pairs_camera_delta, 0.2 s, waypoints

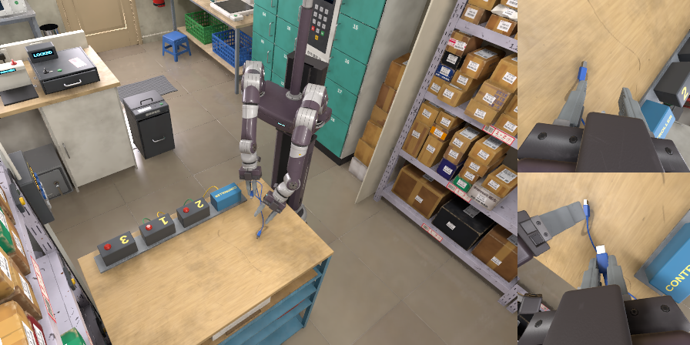R -31 90 1626, 8 91 40, -97 -2 24, 15. L 15 202 1587, -57 74 36, -81 -56 -15, 50. Base. Camera 1358, 5 -71 -70

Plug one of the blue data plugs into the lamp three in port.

R: position x=-27 y=-21 z=+13 rotation rx=+2.5 ry=+2.1 rz=+3.5 grip=-15 | L: position x=-7 y=+15 z=+14 rotation rx=-2.7 ry=+12.8 rz=-8.2 | base forward=+0 left=+0 turn_left=+0.0
